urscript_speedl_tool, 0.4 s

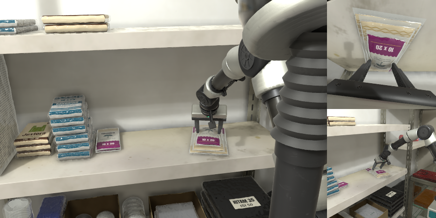R 180 457 1090, 11 77 63, -99 0 16, 77. Camera 1602, -1 31 95, 100 2 0

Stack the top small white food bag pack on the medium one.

speedl(in_tool([0.000, 0.000, 0.000, 0.01, 0.00, -0.01]), a=5)
rq_move(32)
